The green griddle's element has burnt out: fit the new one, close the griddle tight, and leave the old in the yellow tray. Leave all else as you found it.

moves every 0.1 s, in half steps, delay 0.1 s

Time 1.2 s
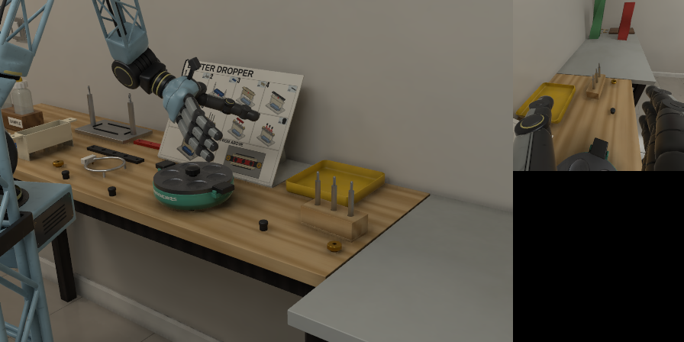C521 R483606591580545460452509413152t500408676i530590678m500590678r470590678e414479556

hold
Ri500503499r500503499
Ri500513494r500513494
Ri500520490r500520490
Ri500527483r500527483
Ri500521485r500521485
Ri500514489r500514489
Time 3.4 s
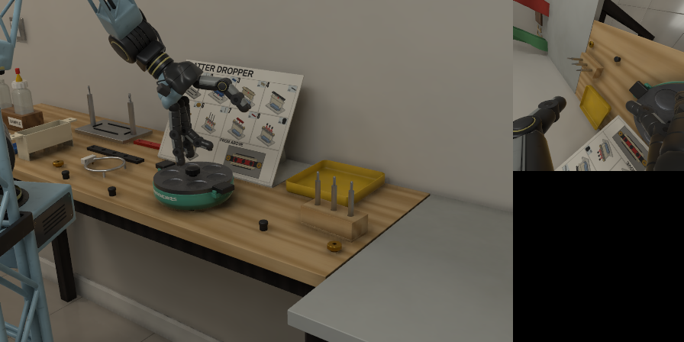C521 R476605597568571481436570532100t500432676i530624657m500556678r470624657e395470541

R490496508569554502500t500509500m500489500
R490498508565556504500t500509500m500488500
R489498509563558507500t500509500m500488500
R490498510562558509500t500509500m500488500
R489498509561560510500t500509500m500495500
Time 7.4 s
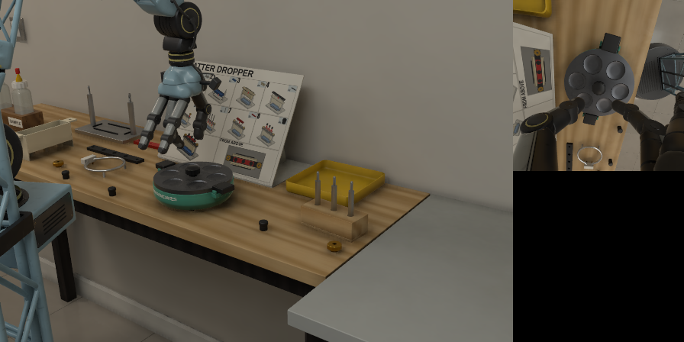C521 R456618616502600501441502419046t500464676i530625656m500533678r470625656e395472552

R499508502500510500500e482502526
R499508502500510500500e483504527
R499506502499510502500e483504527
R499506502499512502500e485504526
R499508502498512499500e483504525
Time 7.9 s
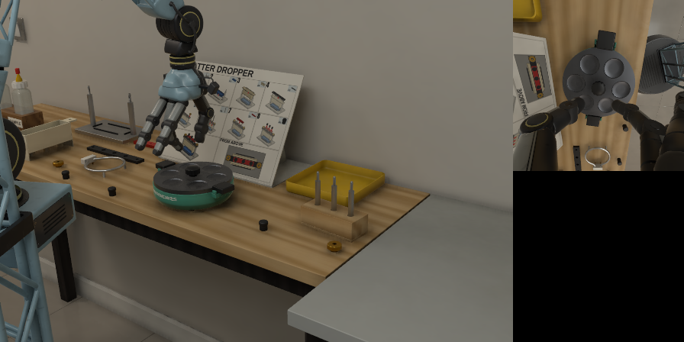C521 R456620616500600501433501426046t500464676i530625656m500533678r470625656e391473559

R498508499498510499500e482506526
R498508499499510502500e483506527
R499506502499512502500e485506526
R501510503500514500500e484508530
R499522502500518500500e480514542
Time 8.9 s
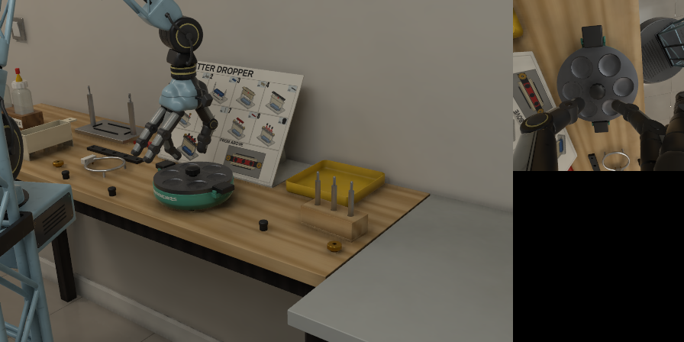C521 R455626616500600500419500441046t500464676i530625656m500533678r470625656e382477575

hold
hold
hold
R504514498e495510521
R509530494e496520541
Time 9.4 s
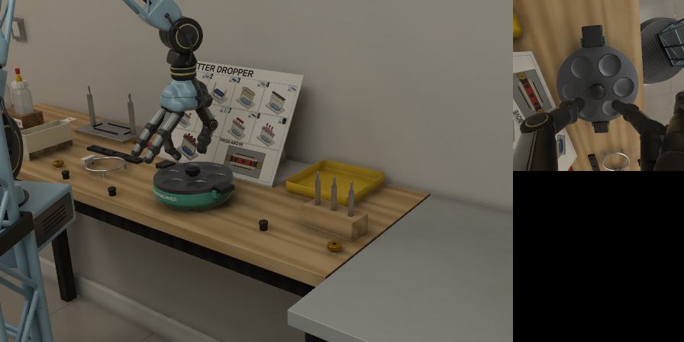C521 R456626616500600500419500441046t500464676i530625656m500533678r470625656e382478575

R508540496e499524548
R505540496e501524544
R502532497e503518534
R501524498e505510518
hold
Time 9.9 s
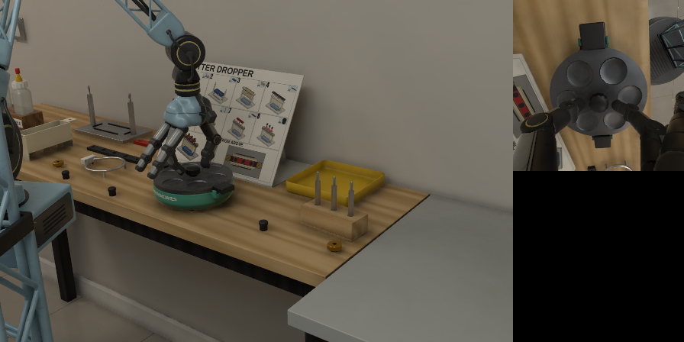C521 R457636615500600500419500441046t500464676i530625656m500533678r470625656e382484587

hold
hold
R500500500
Rt500501500m500498500
Rt500505500m500495500
R500500500500498500500t500508500m500492500
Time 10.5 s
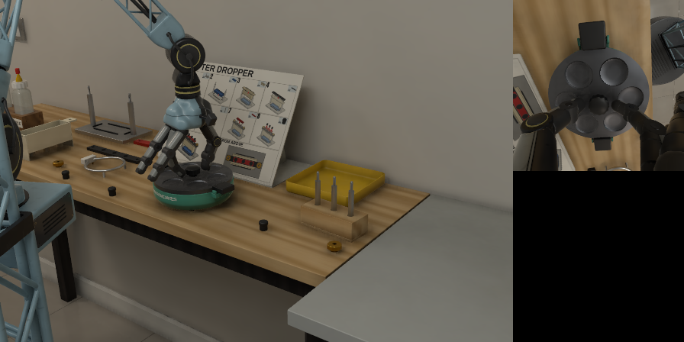C521 R457637615500600500419500441045t500465676i530625656m500533678r470625656e382484587

Rt500511500m500490500
R500500500500498500500t500501500m500499500
R500500500500496500500t500505498i500496503m500490496r500497503
Rt500514495i500493506m500475490r500493506
R500500500500498500500t500524490i500493506m500462482r500493506
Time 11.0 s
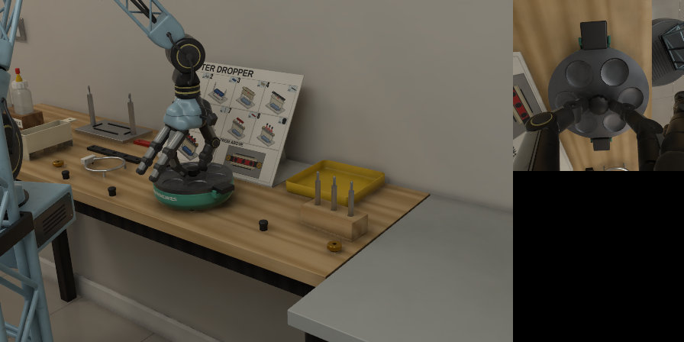C521 R457637615500600500421500439030t500472675i530622659m500526677r470623659e382484587

R500498500500496500500t500524490i500492506m500462482r500492506
R502498501t500526490i500492506m500461482r500492506
R502498501500496500500i500492506r500492506
R500498500500482500500t500525490i500492505r500492505
R500498500501466498500i500492505m500460481r500492505
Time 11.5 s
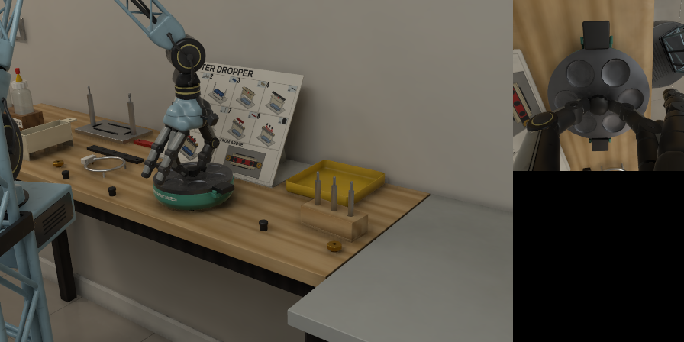C521 R457637615500600500426500433028t500474675i530610668m500525677r470610668e383484586

R500498500501450498500i500492505r500492505
R500498500500434500500i500492505r500492505
R500498500500418500500i500492504r500493504
R500498500500408500500
R500498500500404500500
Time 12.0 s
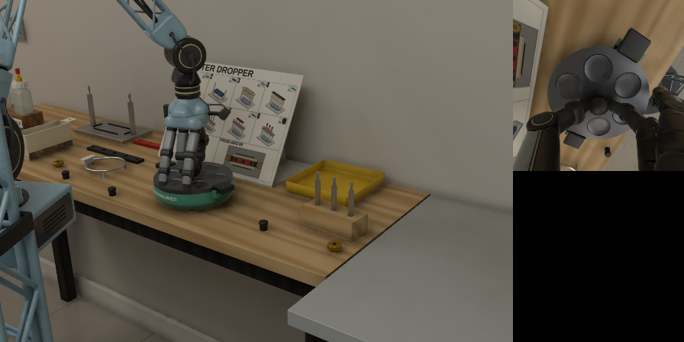C521 R457637615500600499484499401027t500474675i530598675m500525677r470599675e389481580

R501498498502406501500i500497501r500498501
R499498497502406501500
R499498497501406498500
R499498497501408498500
R499498497500408500500
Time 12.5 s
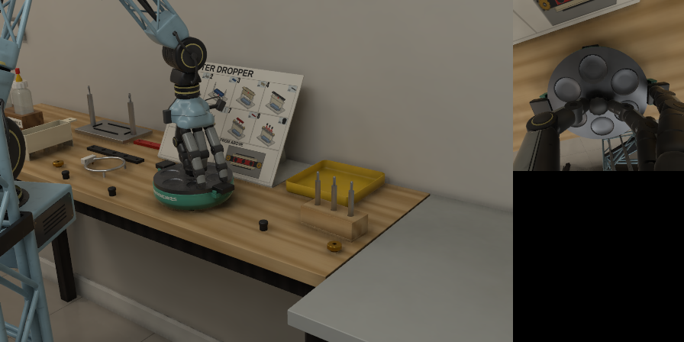C521 R457637616501600500568499427027t500473675i530595676m500524677r470598675e395479573

R499498497499408502500
R499498497500408500500
R501498496502406501500
R502498497502406501500
R502498497500408500500
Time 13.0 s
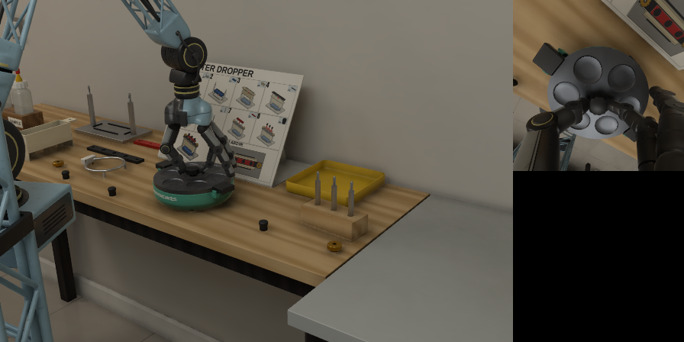C521 R457637616500600500600500508027t500473675i530595676m500524677r470598675e401478567

R502498497500408500500
R502498497500408500500e525498474
R502498497500408500500
R503498495500408500500
R502498497500406500500
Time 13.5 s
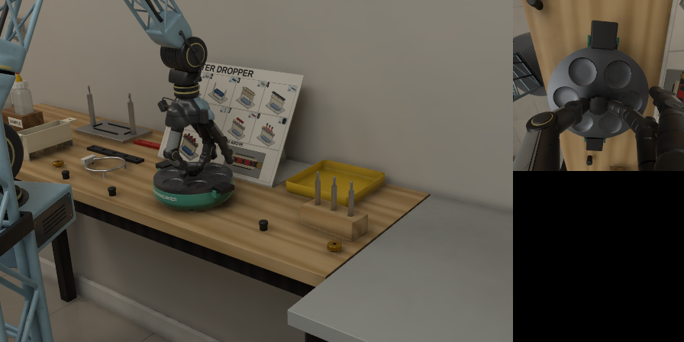C521 R457637616500600500564499577027t500473675i530595676m500524677r470598675e406478563

R502498497500406500500
R504498498500408500500
R504498498500408500500
R504496498500408500500
R504496498500408500500
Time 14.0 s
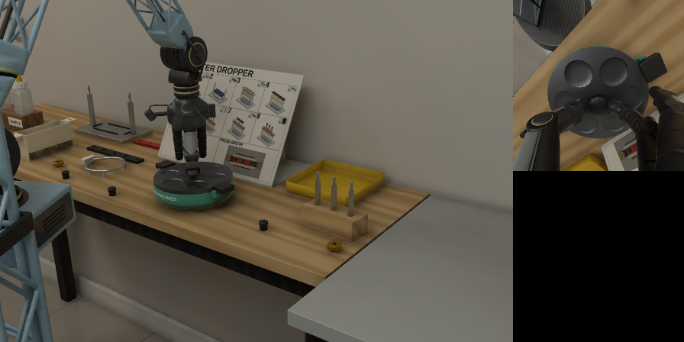C521 R457637615500600500471500596027t500474675i530595676m500524677r470598675e412478556

R504498498498408499500
R504498498498406499500
R504496498500406500500
R504496498500408500500
R503498499500408500500
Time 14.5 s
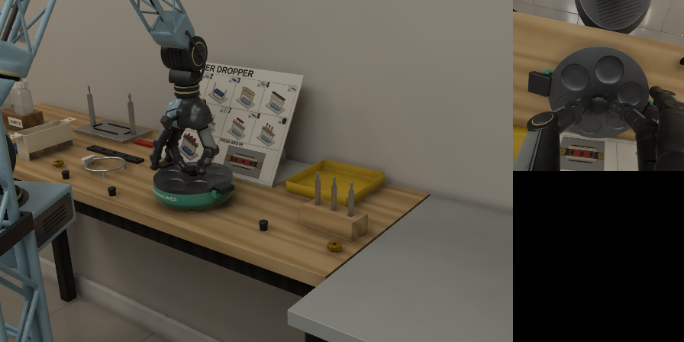C521 R457637615500600500410500545027t500474675i530595676m500525677r470598675e417479552

R503498499500408500500
R503496499500406500500e530508470
R503496499500404500500
R501498498501404498500
R501496498501404498500
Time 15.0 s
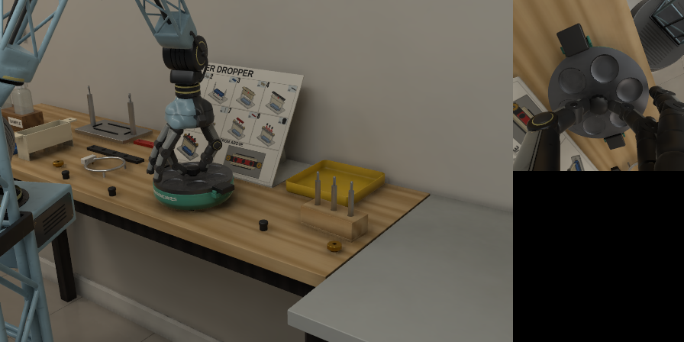C521 R457637615500600500414500448027t500474675i530595676m500525677r470598675e427482544

R501496498500406500500
R501498498500436500500
R501496498
hold
R501498498500502500500
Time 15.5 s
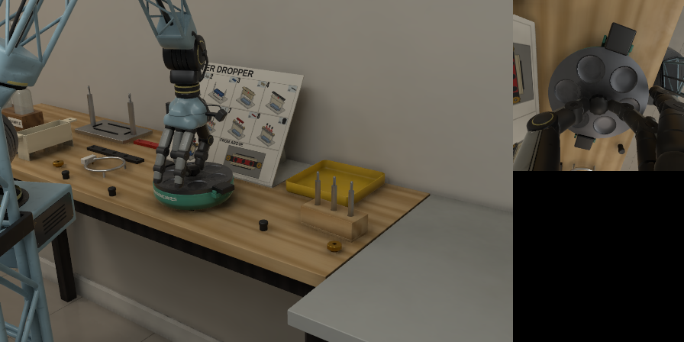C521 R457637615500600500447500415027t500474675i530595676m500525677r470598675e432484540

R500500500500500500500
hold
hold
hold
R500500500500500500500
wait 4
R501498498500502500500t500514495m500477492
R501496498500504500500t500501500m500498500
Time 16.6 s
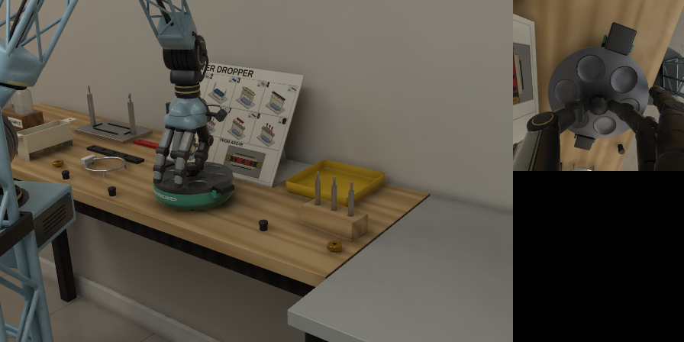C521 R457637615500600499448500415027t500474675i530595676m500525677r470598675e432484540

R501496498501504498500t500499500m500501500
R501498498
R501500498500502500500t500500499m500500499
R500500500500510500500t500499500
R500498500500544500500t500496500m500503500
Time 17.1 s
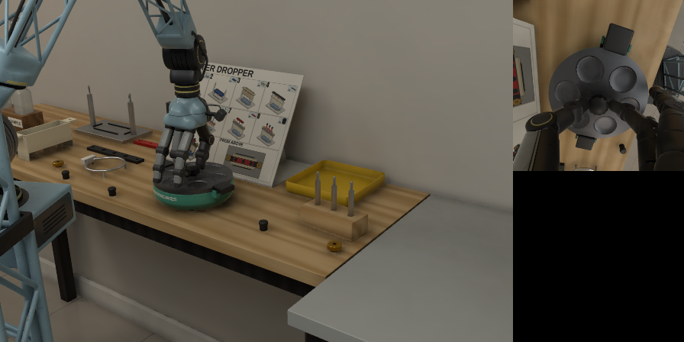C521 R457636615500600500444500417032t500472675i530595676m500527678r470598675e431484540

R498498499500580500500t500492500i500514493m500507500r500513492
R499500502500594500500t500494500i500520489m500506500r500520488
R499500502500594500500i500520488r500520487
R500500500500594500500i500515489r500513490
R500500500500594500500i500511491
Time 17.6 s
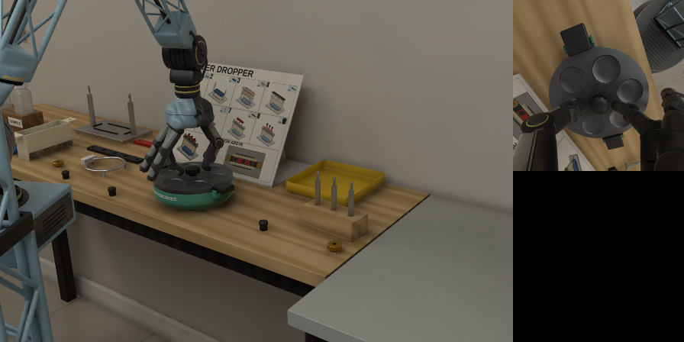C521 R457636615500600500405500470045t500465675i530613666m500533678r470616664e424481546

R500500500500592500500r500505496
R500498500500592500500
R498498499500594500500i500502498
R500500500500594500500r500505496
R500500500500592500500
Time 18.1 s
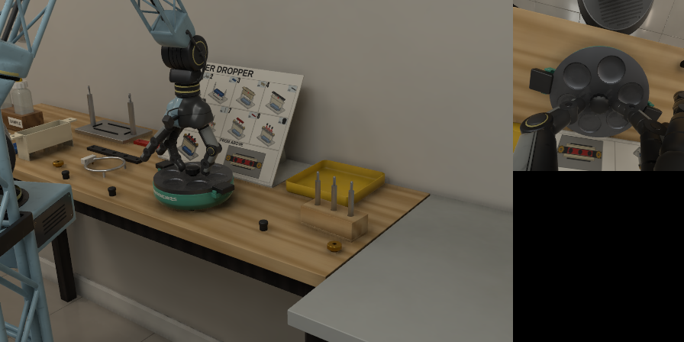C521 R457636615500600500423500564045t500465675i530624657m500533678r470622660e415479553

R500500500500592500500
R500500500500592500500r500501499
R500500500499592502500
R500500500499592502500
R500500500500594500500
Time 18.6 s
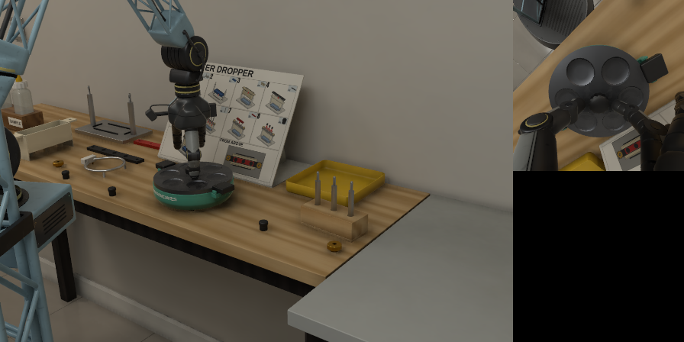C521 R457636615500600500502500600045t500465675i530624657m500533678r470625657e410478559

R500500500500594500500
R498500499500592500500
R500500500498592499500
R500500500498592499500
R499500502500592500500
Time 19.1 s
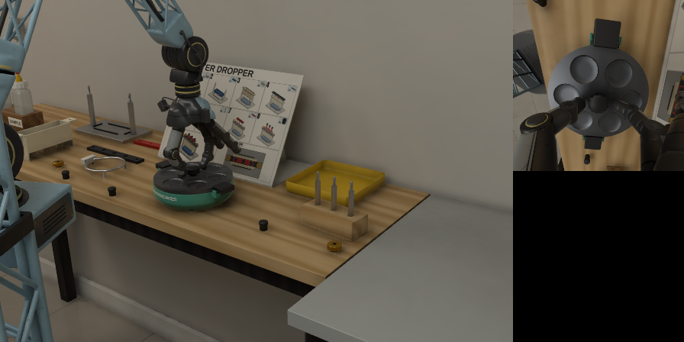C521 R457636615500600500580500560045t500465675i530624657m500533678r470625657e404478565

R498500499500592500500
R500500500500594500500e485500514
R500500500500594500500
R500500500500592500500
R499500502500592500500
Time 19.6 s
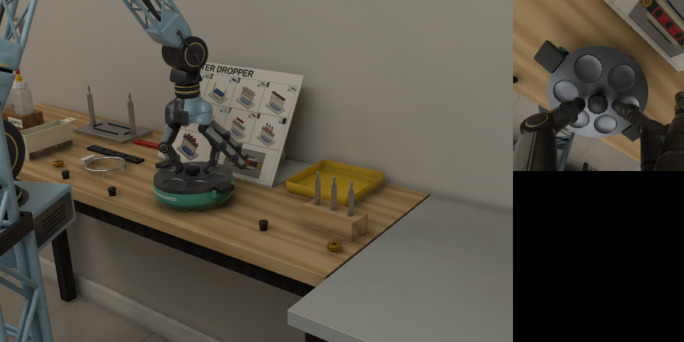C521 R457636615500600500597500475045t500465675i530624657m500533678r470625657e399478569

R499498502500592500500
R500498500500592500500
R500500500500592500500
R500502500500594500500
R500502500499594502500
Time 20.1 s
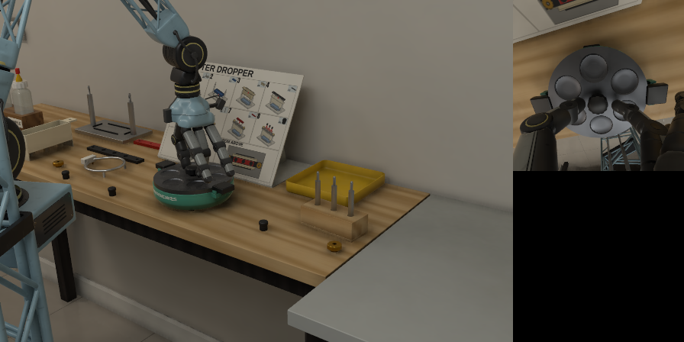C521 R457636615500600501540501409045t500465675i530624657m500533678r470625657e392480575

R500500500497592501500
R500498500498592499500
R500500500500592500500
R500502500500594500500
R502500501500596500500
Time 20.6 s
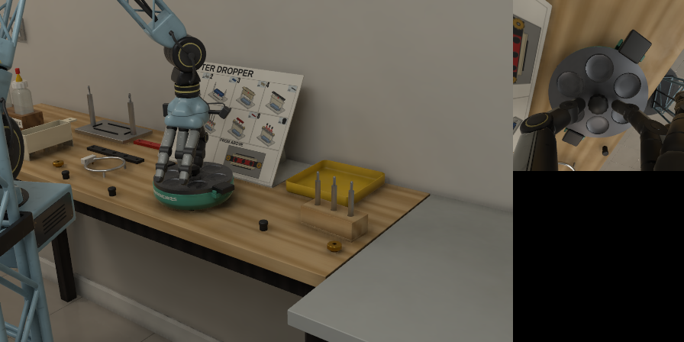C521 R457636615500600500453500412045t500465675i530624657m500533678r470625657e385482583

R500500500500578500500
R500500500500538500500
R500500500
hold
hold
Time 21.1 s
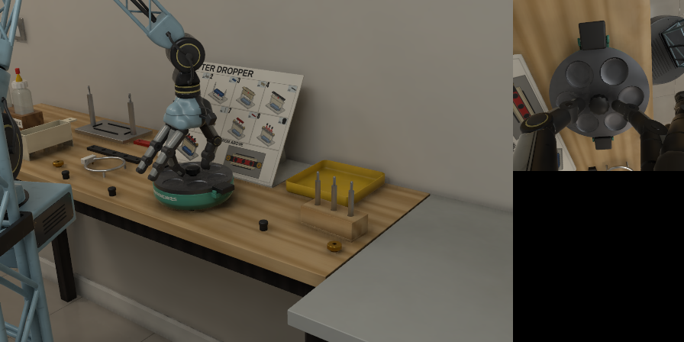C521 R457636615500600501419500441045t500465675i530624657m500533678r470625657e382484587

Rt500502500m500498500
R500500500500498500500t500506500m500494500
Rt500509500m500491500
R500500500500496500500t500511500m500489500
Rt500502500m500496499
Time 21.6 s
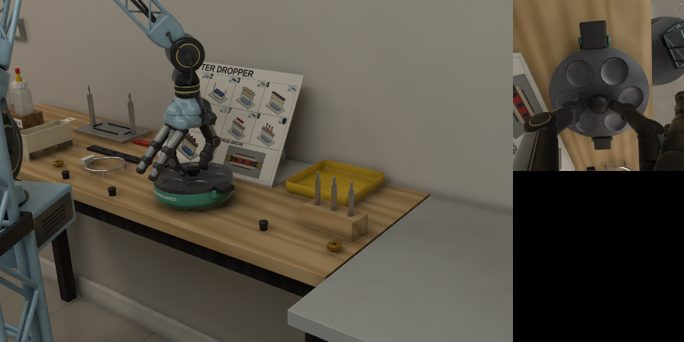C521 R457636615500600500420500440033t500471675i530624657m500527678r470625657e382484587

R500500500500498500500t500509497i500496503m500484494r500496504
R500500500500498500500t500518492i500494505m500469486r500493506
R500500500500490500500t500525489i500492506m500462481r500493506
R501498498500456500500i500492506m500463482r500492506
R501498498500420500500t500525490i500492506m500461482r500492506e527486468
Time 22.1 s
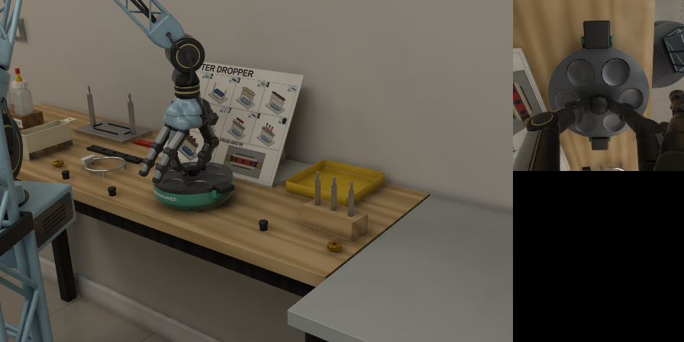C521 R457637615500600500431500428027t500474675i530616663m500524677r470617664e383483585

R500498500500404500500i500492505m500462482r500492506
R500498500500402500500i500492505r500492505
R500498500500404500500i500492505r500492505
R501498498501406498500
R501498498501406498500i500494504r500493504
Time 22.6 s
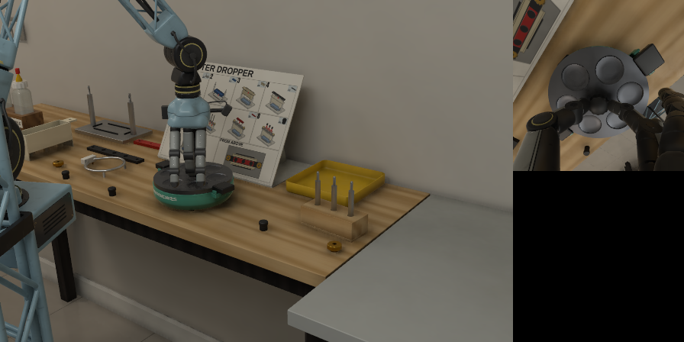C521 R457637615500600500516500401027t500474675i530605671m500524677r470605671e391480577

R501498498500406500500i500493504
R501498498500408500500i500493504
R501498498500408500500i500493503r500497501
R501498498500406500500
R501498498502406501500r500497501
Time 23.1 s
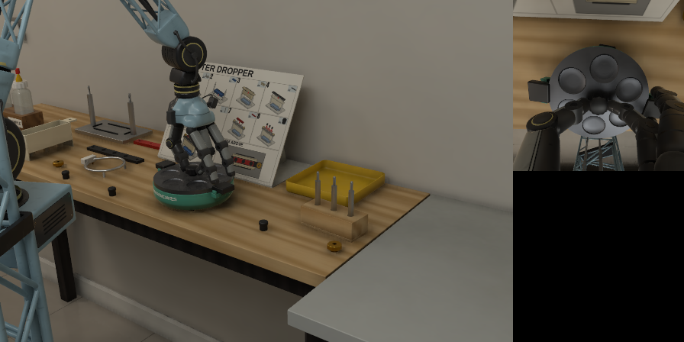C521 R457636616500600500587499451027t500474675i530595676m500524677r470598675e397479571

R501498498502408501500r500496501
R501498498500408500500
R501498498500406500500
R501498498500406500500
R501498498500408500500e525498474
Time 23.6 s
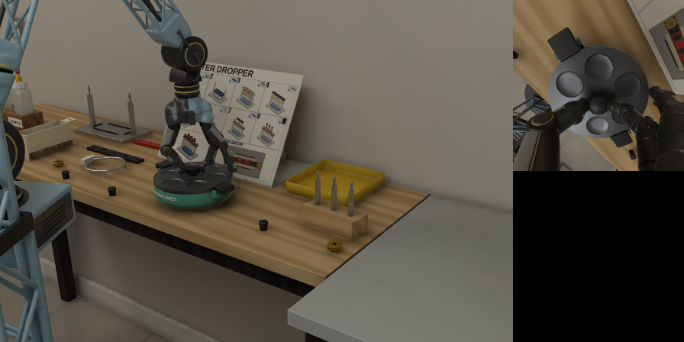C521 R457636616500600500595500530027t500474675i530594676m500524677r470594676e401478567

R501498498500408500500
R501498498500408500500
R501498498500406500500
R503498499502406501500
R503498499502408501500
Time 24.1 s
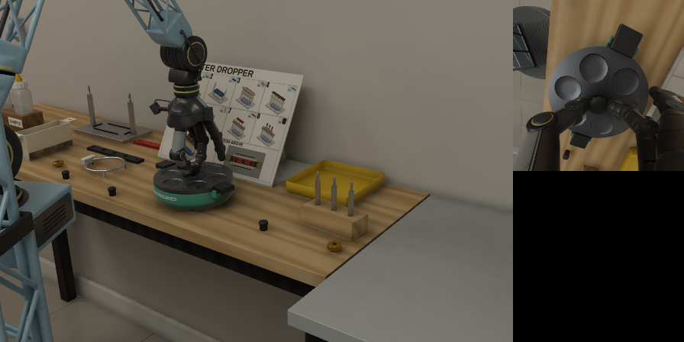C521 R457636615500600500528500596027t500474675i530594676m500524677r470594676e409478560

R503498499500408500500
R503498499500406500500
R502498501500406500500
R502498501500408500500
R502498501500408500500
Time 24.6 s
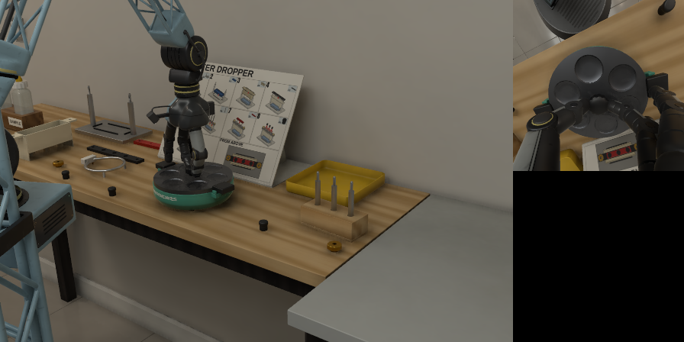C521 R457636615500600500442500582027t500474675i530594676m500524677r470594676e414479554

R502498501500406500500
R502498501500406500500
R502498501500408500500
R502498501500408500500
R500498500502406501500
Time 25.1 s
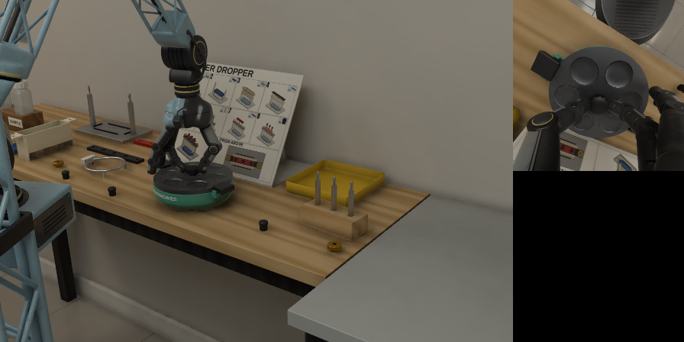C521 R457636615500600499400500505027t500474675i530594676m500524677r470594676e421480549

R500498500502404501500
R500500500500404500500e533512469
R500500500500404500500
R500498500500404500500
R500498500501428498500
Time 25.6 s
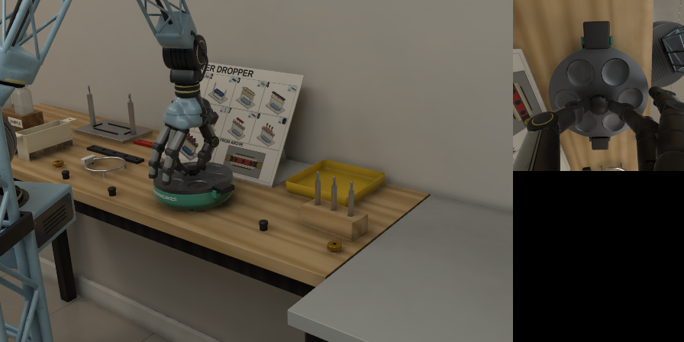C521 R457636616500600500436500423026t500474675i530594676m500524677r470594676e430483541

R500498500500468500500
R500498500500494500500
hold
Rt500524490m500463483
Rt500512496m500482494
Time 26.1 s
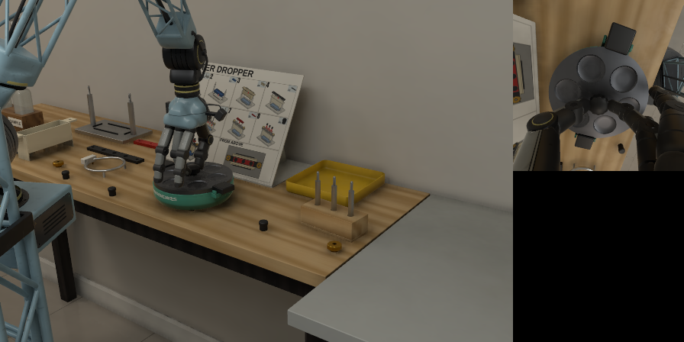C521 R457636616500600500447500415027t500474675i530594676m500524677r470594676e431484540

R500498500500502500500t500500499m500499500
R500500500500504500500t500499500m500501500
R500500500
R500500500500502500500t500499500
R498500499500504500500t500499500i500502499m500501500r500502499
R500500500500528500500t500495500i500506498m500505500r500506498
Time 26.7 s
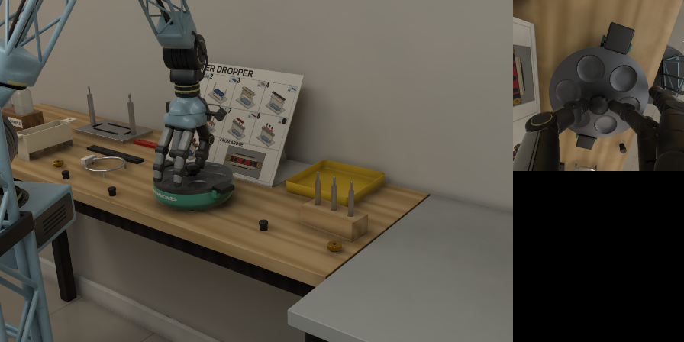C521 R457636616500600500445500416031t500472675i530594676m500527678r470594676e431484540

R500500500500566500500t500492500i500515492m500507500r500515492
R500500500500590500500i500517490m500505500r500517490
R498498499500596500500i500516490r500516490
R500498500500596500500t500499501i500513491r500513491
R500500500500594500500i500510493r500510493
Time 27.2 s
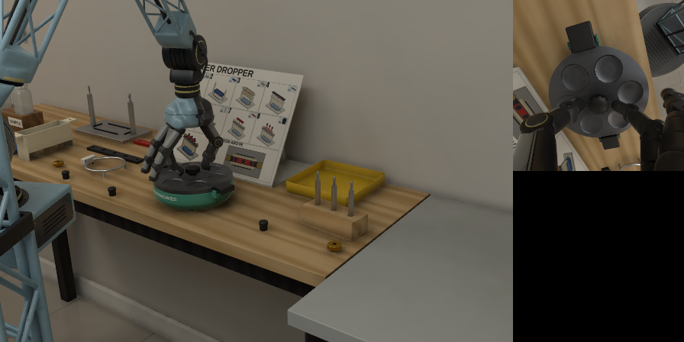C521 R457636615500600500404500472046t500464675i530615665m500533678r470614665e423481546

R500500500500592500500i500508494r500508494
R500500500500592500500i500505496r500505496
R500498500500592500500
R500500500498592499500
R500500500498594499500
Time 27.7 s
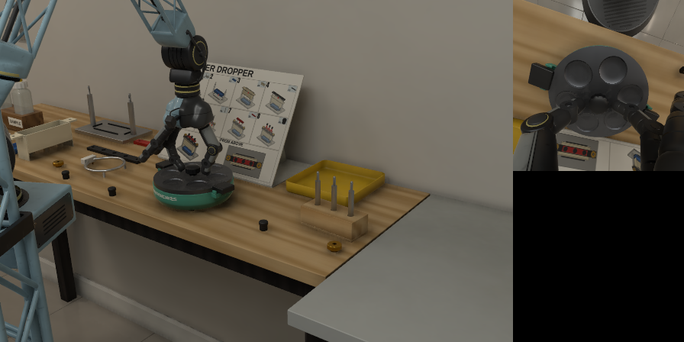C521 R457636616500600500418500558045t500464676i530625657m500533678r470624657e416479553

R500500500500594500500
R500498500500592500500
R500498500500592500500
R500500500500592500500
R498500499500594500500
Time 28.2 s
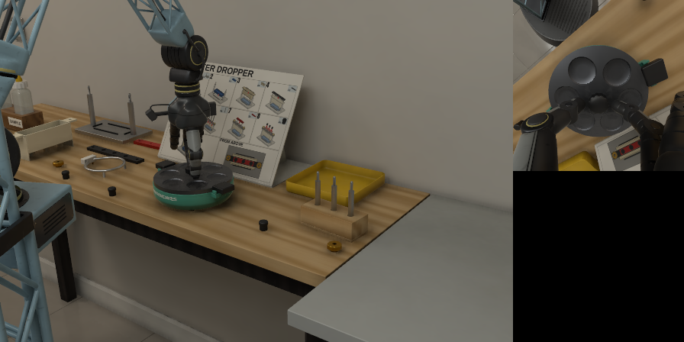C521 R457636616500600500495500600045t500464676i530625657m500533678r470624658e410478558

R500500500500594500500
R500500500500592500500
R500500500500592500500
R500500500500592500500
R500500500500592500500
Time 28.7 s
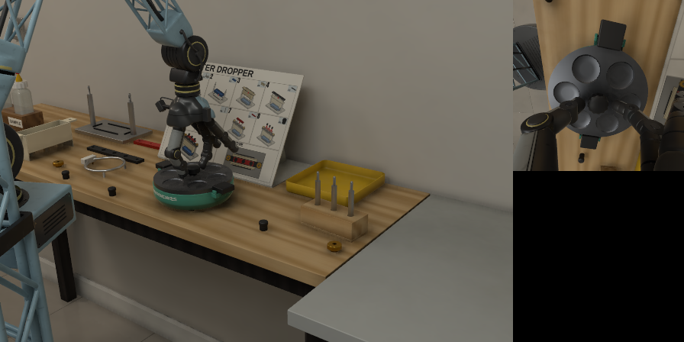C521 R457636615500600500575500566045t500464676i530625657m500533678r470624658e404478564

R500500500500592500500
R498500499500594500500
R497500501500594500500e486500517
R499500502500592500500
R502500501500592500500
